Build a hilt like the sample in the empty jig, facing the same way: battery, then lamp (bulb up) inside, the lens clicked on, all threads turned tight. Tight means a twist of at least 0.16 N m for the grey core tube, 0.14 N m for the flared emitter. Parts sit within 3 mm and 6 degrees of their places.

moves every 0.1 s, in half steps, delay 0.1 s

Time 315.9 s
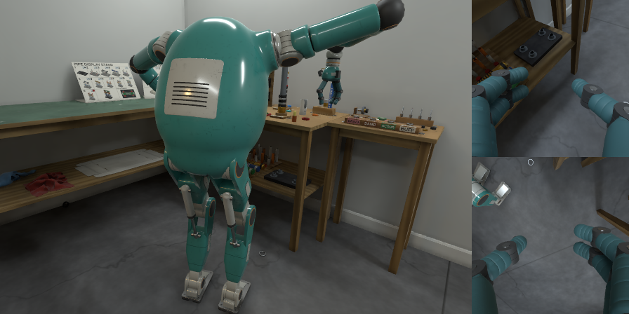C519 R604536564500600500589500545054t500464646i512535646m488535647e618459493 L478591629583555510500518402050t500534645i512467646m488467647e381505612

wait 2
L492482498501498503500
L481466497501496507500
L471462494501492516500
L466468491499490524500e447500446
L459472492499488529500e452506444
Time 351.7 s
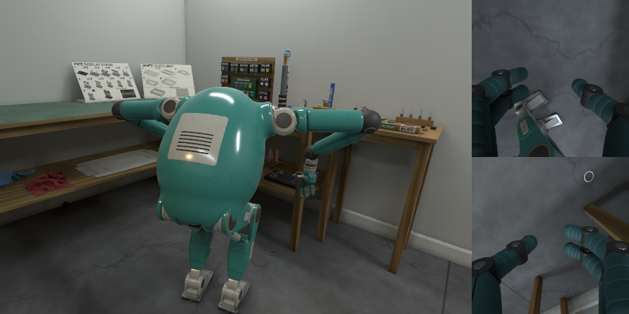C519 R592656560500600499475501597030t500476645i512523646m488523646e630550515 L421656616500600499578501563050t500534645i512467646m488467647e360561594

R500540500e504524522 L500542500e502534509
R500536500e503522519 L500536500e502530507
R500532500e501520517 L500532500e501528504
R500530500e501518519 L500530500e499530502
R500532500e500518521 L500532500e499536498
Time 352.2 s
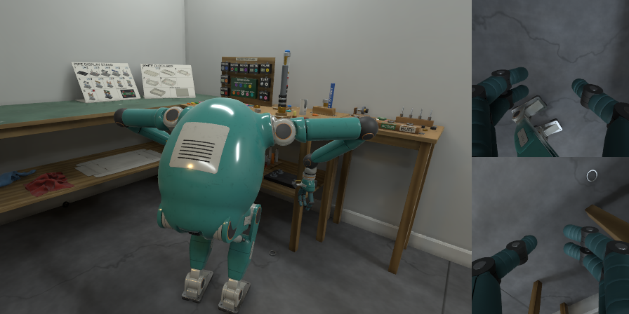C519 R592666560500600500474500597030t500476645i512523646m488523646e631557521 L421666616500600500578500563050t500534645i512467646m488467647e361570596

R502534501e501518525 L499534502e496542493
R502532501e500512529 L498530501e495544488
R499524502e496500536 L498524499e494544484
R500518500e496498530 L500518500e497538482
R500510500501500498500e498500516 L500512500e496530484
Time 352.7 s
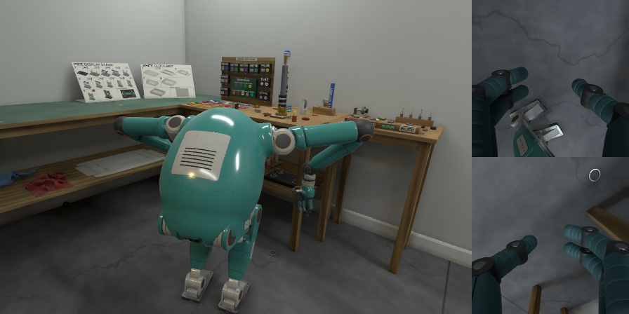C519 R592674560500600500474500597030t500476645i512523646m488523646e631561528 L421674616500600500578500563050t500534645i512467646m488467647e360580593

Le499520489
hold
hold
R500504500
R500512500e501510502 L500512500e498530485
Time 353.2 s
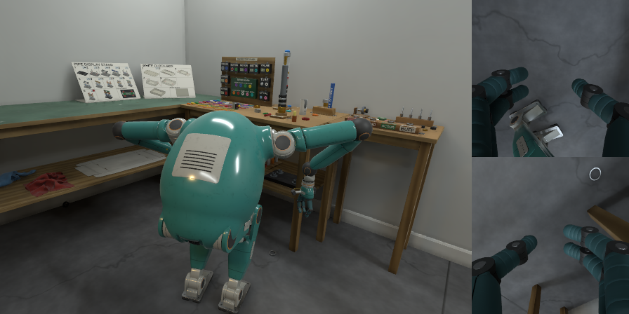C519 R592676560500600500474500597030t500476645i512523646m488523646e630560530 L421676616500600500578500562050t500534645i512467646m488467647e359585591

R500528500e501520513 L500528500e497566468
R500542500e499528525 L500542500e498586464
R502548501e500530531 L500548500e501586467
R500546500e500530531 L500548500e504578472
R500538500e500528523 L500540500e503566476
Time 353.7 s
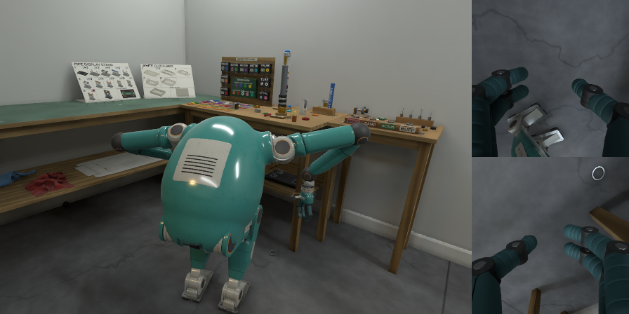C519 R592684560500600500474500597030t500476645i512523646m488523646e631567534 L421684616500600500578500562050t500534645i512467646m488467647e359601584

R500526500e502524507 L500526500e504550478
R500512500 L501510498e504532480
Le503514490
hold
R500500500
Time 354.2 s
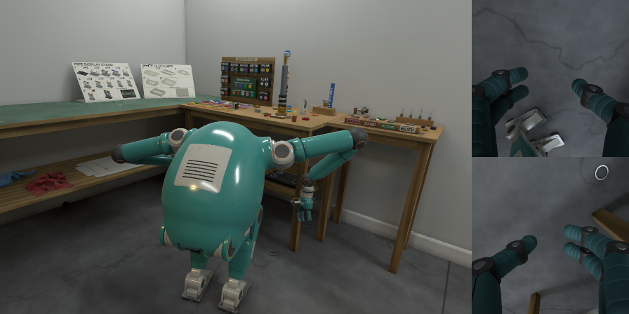C519 R592690560500600500474500597030t500476645i512523646m488523646e631572536 L421689616500600500578500562050t500534645i512467646m488467647e360612579

hold
R499510502t500493500i500507500m500507500
R498530508t500486500i500514500m500514500
R499554512502496501500i500513500
R493574519502490501500e501652409
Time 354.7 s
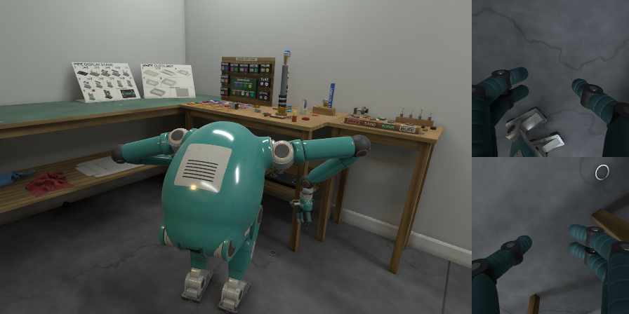C519 R592694561500600500474500597047t500467646i512531647m488531647e632578531 L421689616500600500578500562050t500534645i512467646m488467647e360612579

R485586525500484500500
R473592536500478500500
R464592540500476500500
R456590546500476500500
R451586548500476500500
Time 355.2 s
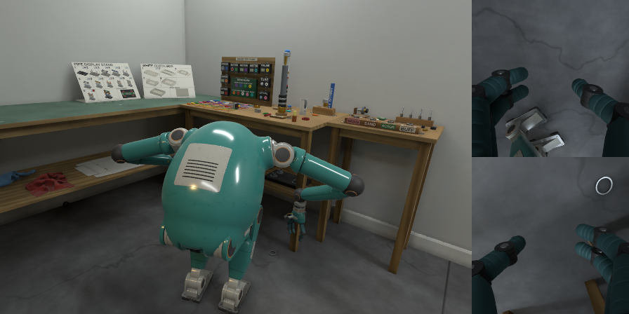C519 R586717570500600500458500591057t500462645i512536647m488536646e628619518 L421689616500600500578500562050t500534645i512467646m488467647e360612579

R448584552502474501500
R448582552502474501500
R447578554500474500500
R447578556500476500500
R449576556502478501500
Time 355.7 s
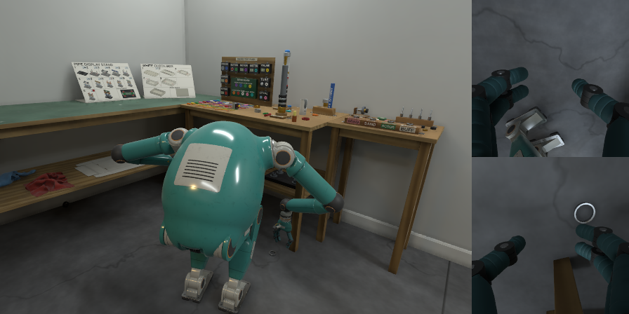C519 R573739584500600500438500578057t500462645i512537647m488537646e614645529 L421689616500600500578500562050t500534645i512467646m488467647e360612579

R454572551502482501500
R463560542500490500500
R476542526500496500500
R488522513
hold
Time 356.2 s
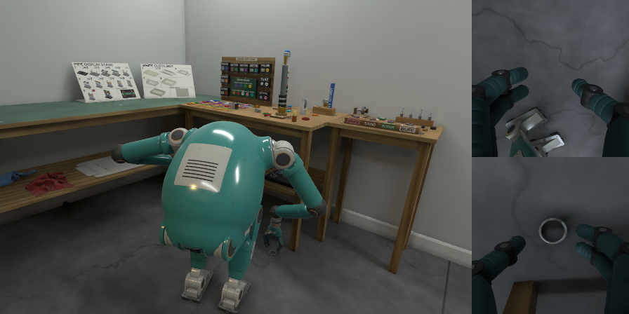C519 R563755595500600500430500571057t500462645i512537647m488537646e601658542 L421689616500600500578500562050t500534645i512467646m488467647e360612579

hold
hold
R504512501502500501500
R508524502
R506528502501500502500
R502524501
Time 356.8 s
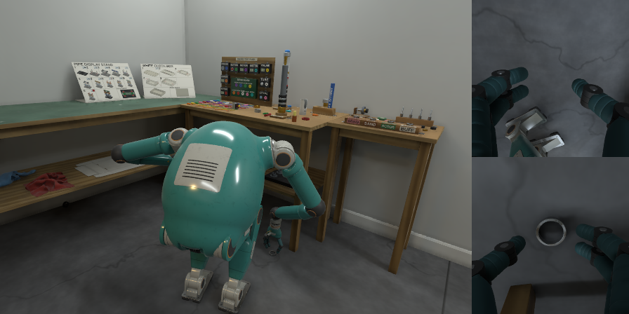C519 R564758595499600501430499571057t500462645i512537647m488537646e599659542 L421689616500600500578500562050t500534645i512467646m488467647e360612579

R500514500
R500506500
hold
hold
hold
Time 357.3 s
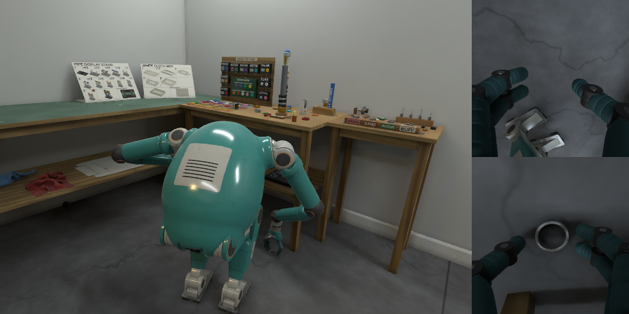C519 R564761595498600501430498571057t500462645i512537647m488537646e598660543 L421689616500600500578500562050t500534645i512467646m488467647e360612579

R500504500
R500508500
R499510502
R499510502
R500512500
R500510500
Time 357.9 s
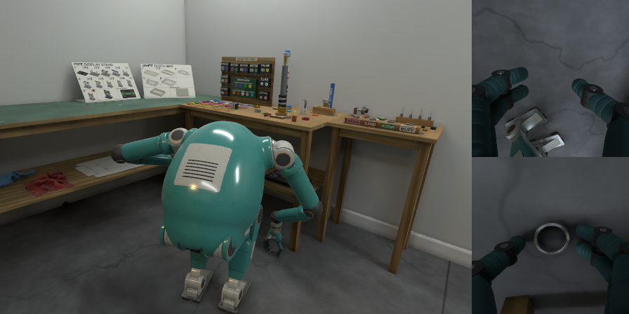C519 R564763595498600501430498571057t500462645i512537647m488537646e597660543 L421689616500600500578500562050t500534645i512467646m488467647e360612579

R500500500
hold
hold
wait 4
Rt500504500i500496500m500496500
Rt500512500i500488500m500488500
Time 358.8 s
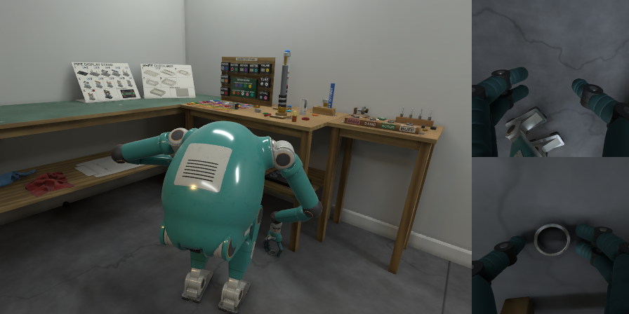C519 R564764595499600501430498571058t500462645i512537647m488537646e596661543 L421689616500600500578500562050t500534645i512467646m488467647e360612579

Rt500512500i500488500
Rt500508500i500494500m500494500
Rt500504499i500497499m500497499
Rt500508498i500495499m500495499
R498500499t500510498i500493499m500493499
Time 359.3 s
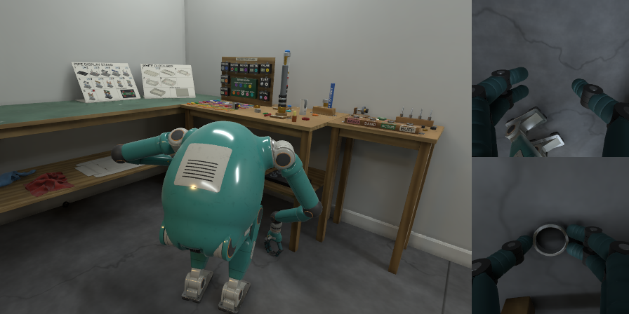C519 R564763595499600501430498571038t500471646i512526647m488526646e596660543 L421689616500600500578500562050t500534645i512467646m488467647e360612579

R497490497t500509498i500493499
R496480493i500492498m500493499
R493476490t500508498
R490474485
R487476486
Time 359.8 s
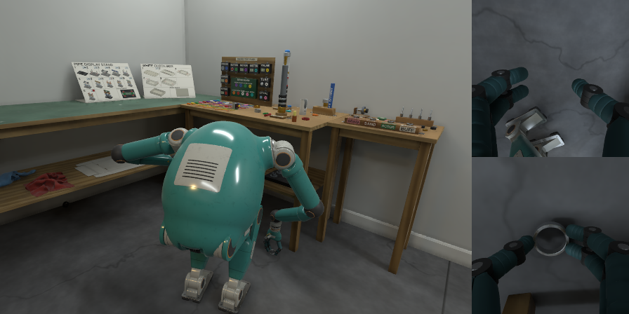C519 R563760594498600501430498571035t500473645i512525646m488525647e598660541 L421689616500600500578500562050t500534645i512467646m488467647e360612579

R489482487
R494490492
hold
hold
hold
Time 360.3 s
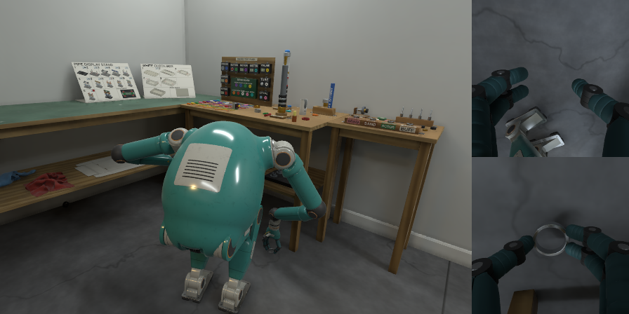C519 R561756591498600501430498571035t500473645i512525646m488525647e599659539 L421689616500600500578500562050t500534645i512467646m488467647e360612579

R511480491
R523458477500504500500
R537436465500512500500
R546420455500520500500
R549412452500526500500
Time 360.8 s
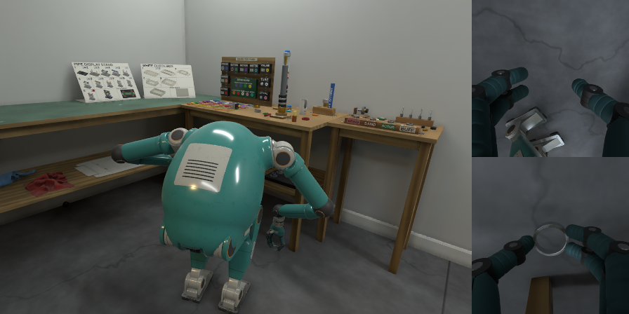C519 R567746586499600502434498575035t500473645i512525646m488525647e606654534 L421689616500600500578500562050t500534645i512467646m488467647e360612579

R550410450500528500500
R550410450500530500500
R551410452500530500500
R552410450498530499500
R552410450498530499500e550382470
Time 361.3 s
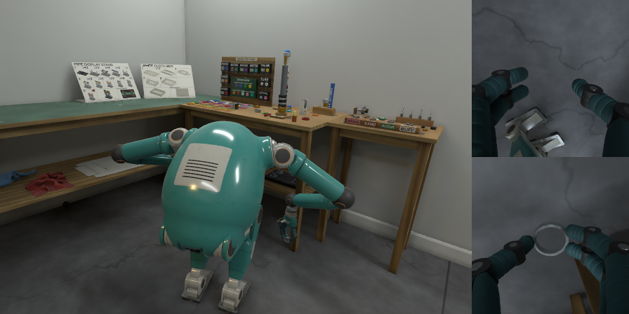C519 R580721572499600502456497590035t500473645i512525646m488525647e621634518 L421689616500600500578500562050t500534645i512467646m488467647e360612579

R551412452500528500500
R550414454500524500500
R539432463500516500500
R526452474
R512476487
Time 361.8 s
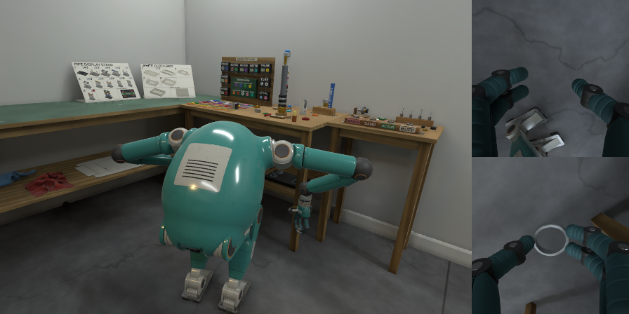C519 R592700561500600503474497597035t500473645i512525646m488525647e631599515 L421690616500600500578500562050t500534645i512467646m488467647e360612579

hold
hold
hold
R500496500 L500496500
R501492498e499490502 L500492500e501496498
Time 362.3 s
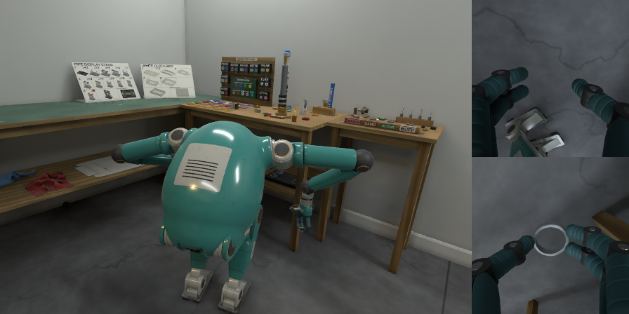C519 R592698560500600502474498597035t500473645i512525646m488525647e632591519 L421689616500600500578500562050t500534645i512467646m488467647e360612579

R501484498e499484498 L500486500e499492496
R502478501e499480496 L501478498e499486496
R500472500e499474496 L500470500e499478496
R500464500e498468493 L500464500e499472496
R500456500e496464486 L500458500e499466498
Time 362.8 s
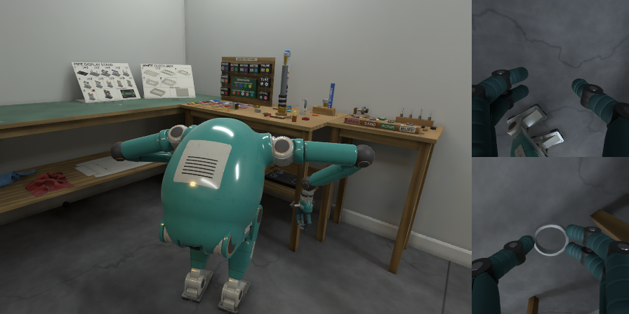C519 R592693560500600502474498597035t500473645i512525646m488525647e632586519 L421683617500600500578500562050t500534645i512467646m488467647e359609578

R500452500e496460486 L500452500e499460498
R502448501e497452489 L500446500e499456498
R502442501e496444491 L500442500e497452497
R499444502e496454484 L500446500e498452499
R499450502e494466477 L501450502502500499500e498454499
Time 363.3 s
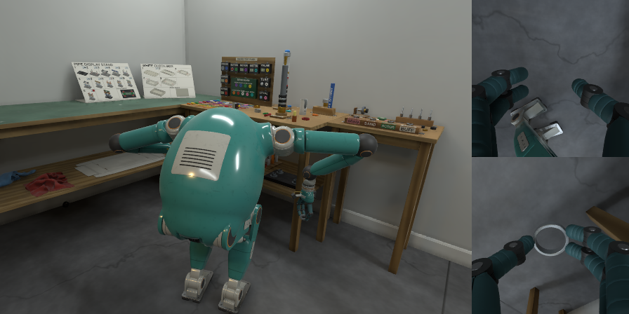C519 R593678560500600503474497597035t500473645i512525646m488525647e631573516 L421669616500600500578500562050t500534645i512467646m488467647e359598578

R500462500m500493497e494478476 L501460502e501464498
R500468500e495480480 L500466500500500500500e501468498
R499462502e495476482 L500462500e502464501
R500456500e493472479 L500458500e500460500
R500460500502500501500e495472482 L500460500e501462498
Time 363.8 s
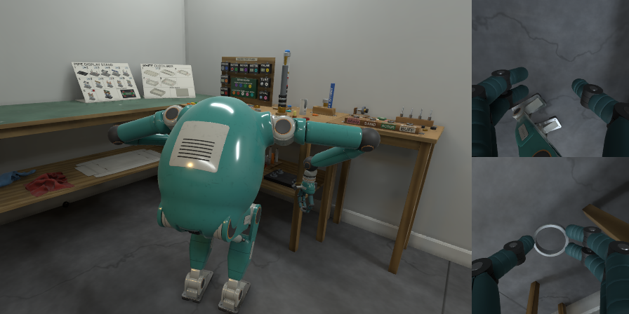C519 R593667560500600503474497597035t500473645i512525646m488524646e630566511 L422658617500600501578499562050t500534645i512467646m488467647e359587577

R500458500e494470484 L502458501e500460500
R500458500e494472486 L502458501e500460500
R500460500e495472488 L500460500e501460498
R500460500e494472490 L500458500e501460498
R500458500e494470490 L500458500e501460498
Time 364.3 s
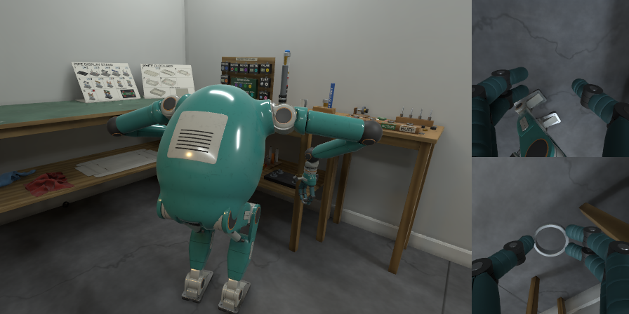C519 R593656560499600504474496597035t500473645i512525646m488524646e628558506 L422647617500600501578499563050t500534645i512467646m488467647e359576577

R500456500e496468491 L500456500e500458500
R499458502e496468493 L500458500e500460500
R500460500e496470493 L500460500e501462498
R500462500e496470493 L500462500e501464498
R500462500e496470493 L500462500e500464500
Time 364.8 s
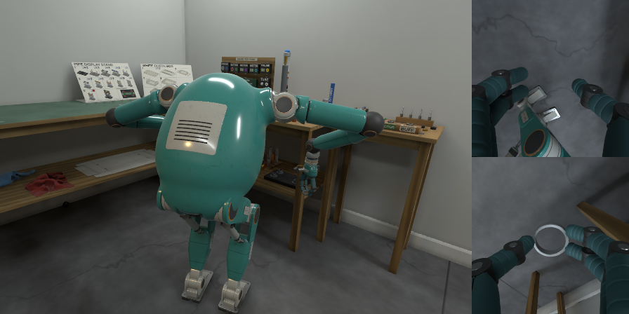C519 R593645560500600503474497597035t500473645i512525646m488524646e627549504 L422636617500600501578499563050t500534645i512467646m488467647e359566577

R500460500e497468495 L500460500e500462500
R500460500e497466495 L500460500e500462500
R500460500e497468495 L499460502e500462500
R500462500e497468495 L499462502e500464500
R500462500e497468497 L502464501e500464500
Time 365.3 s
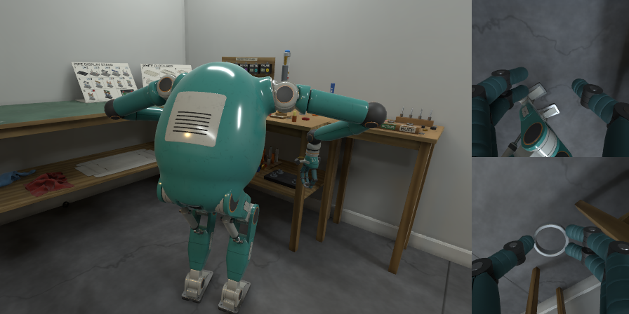C519 R593634560500600504474496597035t500473645i512525646m488524646e626541502 L421625617500600501578499563050t500534645i512467646m488467647e359556577

R500458500e497466497 L502460501e500462500
R500458500e499464498 L500458500e500460500
R500460500e497466497 L500458500e500460500
R502458501e497464497 L500456500e500458500
R501456502e497464495 L502456501e500458500
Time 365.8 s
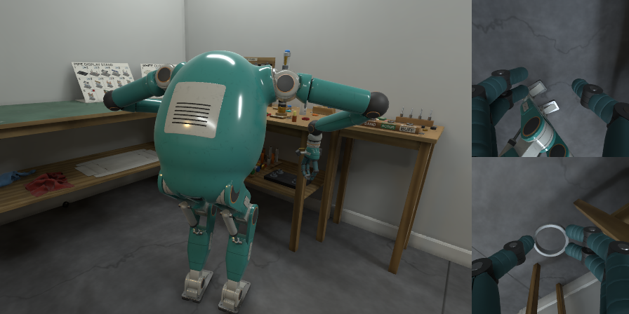C519 R593623560500600503474497597035t500473645i512525646m488524646e626531501 L422614617500600501578499563050t500534645i512467646m488467647e359546577

R500456500e497464495 L500456500e500458500
R500456500e497464495 L500456500e500458500
R500458500e497466495 L500458500e500458500
R500456500e497466495 L500458500e500458500
R500460500e497468495 L500460500e501462498
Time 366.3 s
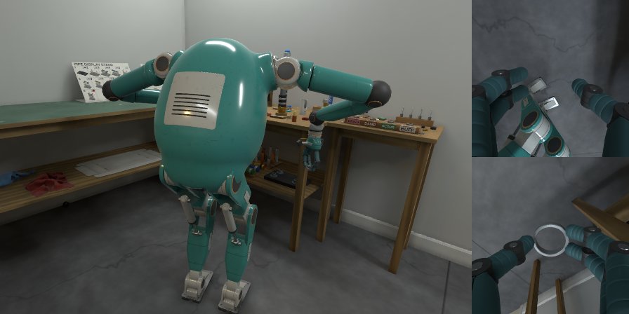C519 R593612561500600503474497597035t500473645i512525646m488524646e625522499 L422603617500600501578499563050t500534645i512467646m488467647e359534577

R500462500e495470495 L500460500e501462498
R500464500e493472494 L502464501e502462499
R500464500e491472493 L502464501e503462497
R498468499e490478493 L500468500e504464493
R499474498498500499500e491482493 L499476498e504470495
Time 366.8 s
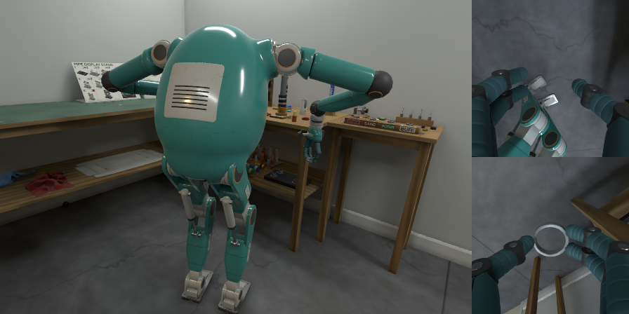C519 R593601561500600503474497597035t500473645i512525646m488524646e623513498 L422592617500600501578499563050t500534645i512467646m488467647e360524577

R499484498e493488496 L499484498498502499500e502478499
R501490498e497494497 L501490498e500486500
R499494498 L501494498e499492502
hold
R500498500500500500500
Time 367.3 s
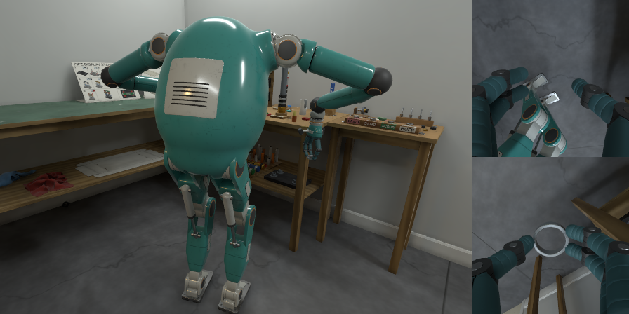C519 R592599560500600502474498597035t500473645i512525646m488524646e622511496 L422590616500600500578500562050t500534645i512467646m488467647e360519576

hold
hold
hold
R501486504e499492498 L501486504e501484504
R504466509502500499500e495478495 L502468507502500501500e500462506
R504450509504500499500e491466489 L502450509504500499500e499446502
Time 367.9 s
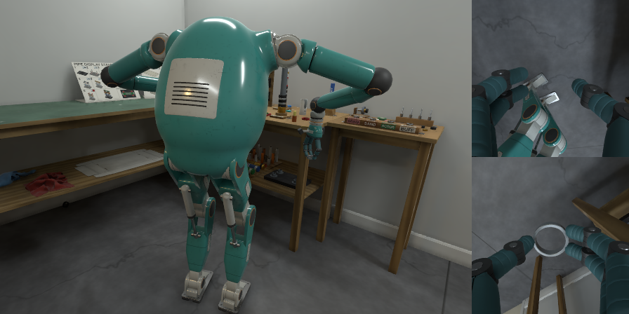C519 R592598560500600502474498597035t500473645i512525646m488524646e622510496 L422589616500600500578500562050t500534645i512467646m488467647e360518576

R501448504e489466487 L503446505e501444498
R500450500m500494499e485470485 L502448501e503450497
R499462498e483480485 L499462496e506460493
R496486491496500501500e484494489 L498484491498500501500e505474495
R497504489 L498504491495500503500e504488501
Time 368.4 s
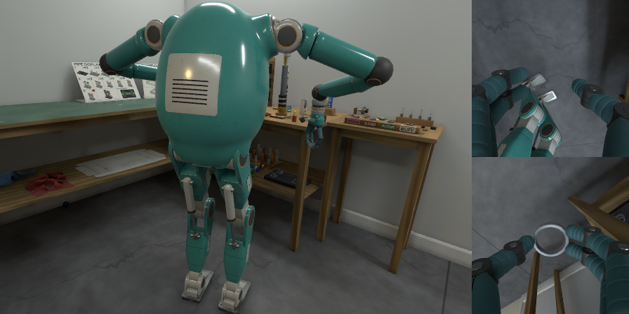C519 R593584561500600504474496597035t500473645i512525646m488524646e619502493 L422575618501600502578498562050t500534645i512467646m488467647e360504576

L498508493
L500500500
R501494502500500500500
hold
R495492505 L500488500
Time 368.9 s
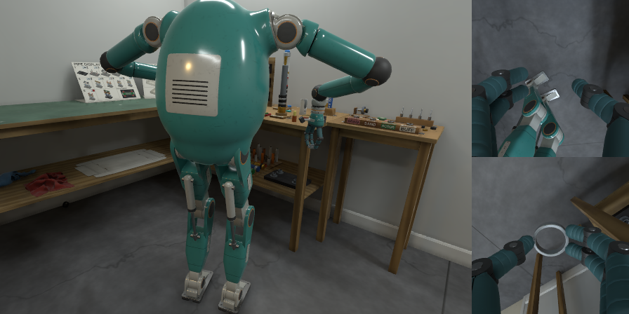C519 R592585560499600502474498597035t500473645i512525646m488524646e617503492 L421576616500600500578501562050t500534645i512467646m488467647e361503576

R477482514500498500500 L500468500
R462470525500492500500 L498442501501498498500
R450462531502486501500 L496414501
R442458536502480501500 L494398498501498498500
R442456538500476500500 L494392498
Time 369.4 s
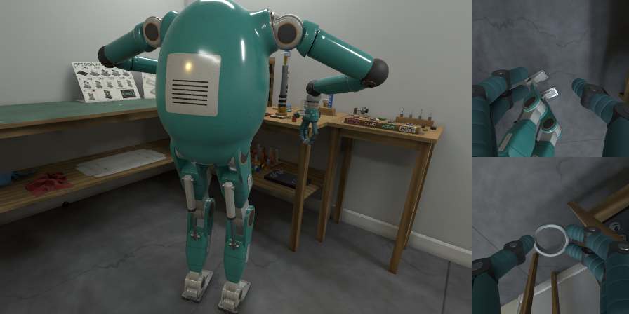C519 R585580564499600502469498595035t500473645i512525646m488524646e617504497 L421565616500600500578500563050t500534645i512467646m488467647e359495577

R442456538500472500500 L494402498500498500500
R442456536500472500500 L496426499500498500500
R440456535500472500500 L498452499
R440456535500472500500 L498478499
R442456538500472500500
